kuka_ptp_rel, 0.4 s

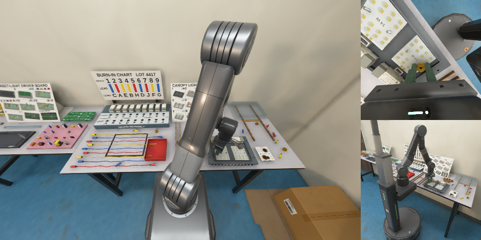R joints 33 35 119 -1 27 -87, 293 -230 60, 0 0 -100, -81 58 0, 22. Torso joints 465. Base. Head 0 45. Camera -87 -1 709, 71 0 -71, 0 -100 0

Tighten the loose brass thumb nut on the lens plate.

PTP_REL {A1 -0.09, A2 0.14, A3 -0.34, A4 0.07, A5 0.63, A6 47.93}
GRIP(13.4)
